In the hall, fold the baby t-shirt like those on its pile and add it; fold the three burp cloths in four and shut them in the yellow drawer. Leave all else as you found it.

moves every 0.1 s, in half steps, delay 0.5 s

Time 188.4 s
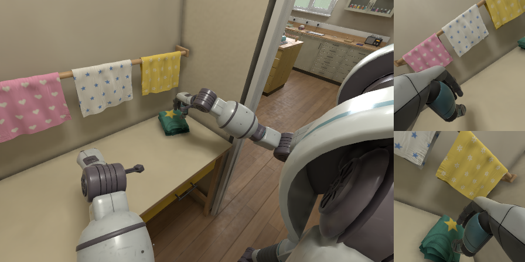C538 R494644473483594530455466582042t521527653i530590654m506590654e622641414 L428644360476594525565534432022t521463653i529420655m506420654e505642231

E643509
E621508
E590506
E555503
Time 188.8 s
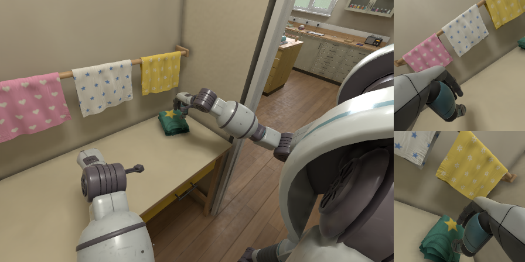C538 R494644473483594530455466582042t521527653i530590654m506590654e622641414 L428644360476594525565534432022t521463653i529420655m506420654e505642231

hold
hold
hold
hold
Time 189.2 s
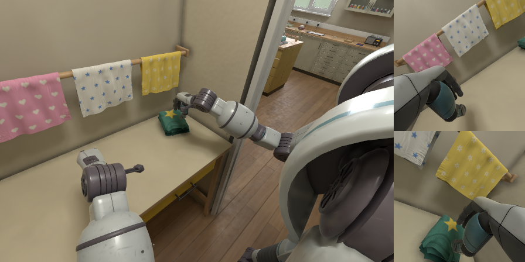C538 R494644473483594530455466582042t521527653i530590654m506590654e622641414 L428644360476594525565534432022t521463653i529420655m506420654e505642231

hold
hold
B499500501
B491500501
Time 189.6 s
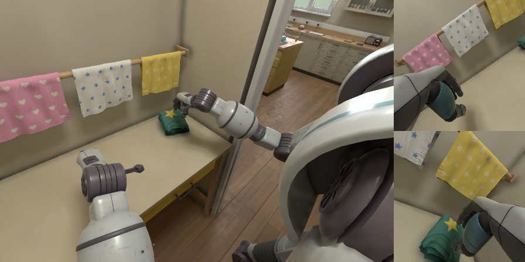C538 R494644473483594530455466582042t521527653i530590654m506590654e622641414 L428644360476594525565534432022t521463653i529420655m506420654e505642231

B477500500
B462500500
B451500500
B448500500
B455500500
B469500500
B487500500
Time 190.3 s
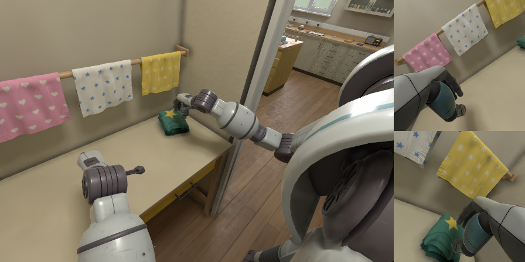C538 R497646470484594529455467583042t521527653i530590654m506590654e628641408 L431645357477594524565534432022t521463653i529420655m506420654e511642226

hold
hold
hold
hold
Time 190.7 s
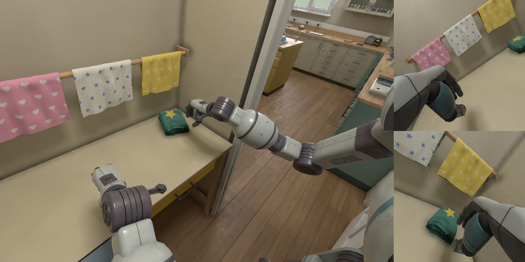C538 R514643455483594530455465582042t521527653i530590654m506590654e643641396 L449643341475594525565535432022t521463653i529420655m506420654e525642213

hold
hold
hold
hold
